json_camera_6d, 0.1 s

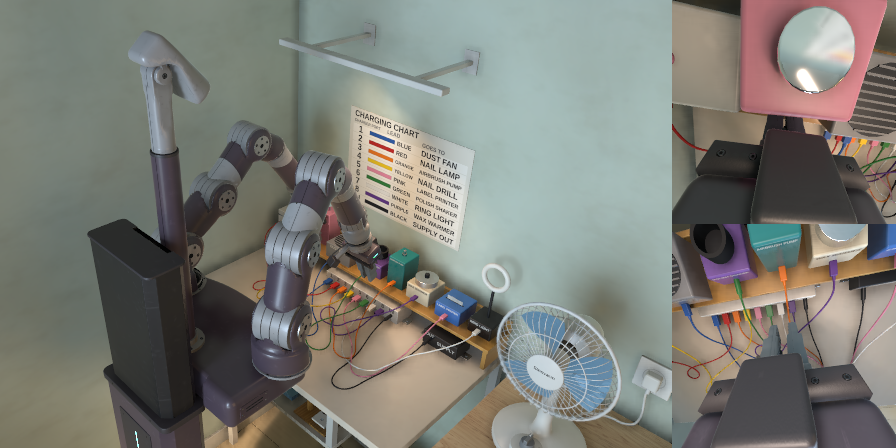R 89 134 1721, 22 67 71, 72 38 -58, 14. L -65 44 1986, 17 71 68, 72 38 -58, 9. Base. Camera 1154, 4 -86 -51
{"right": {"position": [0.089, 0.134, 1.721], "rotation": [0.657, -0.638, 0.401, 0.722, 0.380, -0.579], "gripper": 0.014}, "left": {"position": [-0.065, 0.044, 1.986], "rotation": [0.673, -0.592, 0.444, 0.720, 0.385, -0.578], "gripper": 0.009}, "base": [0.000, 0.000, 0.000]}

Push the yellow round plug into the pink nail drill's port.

{"right": {"position": [0.089, 0.134, 1.722], "rotation": [0.658, -0.638, 0.402, 0.722, 0.380, -0.579], "gripper": 0.014}, "left": {"position": [-0.058, 0.040, 1.992], "rotation": [0.673, -0.601, 0.431, 0.716, 0.384, -0.583], "gripper": 0.000}, "base": [0.000, 0.000, 0.000]}
